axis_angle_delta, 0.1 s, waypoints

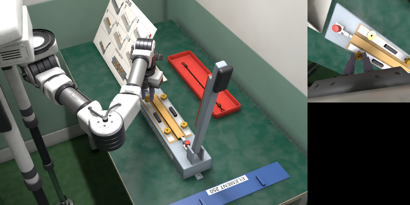R 584 -13 106, 0 1 -100, 81 -58 -1, 23. Base. Camera 359 -1028 1055, 17 71 -69, 96 -27 -3

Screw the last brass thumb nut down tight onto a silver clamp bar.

position: 0.0 0.0 -1.4; rotation: -0.03 -0.14 0.99 0.5; gripper: 1.8
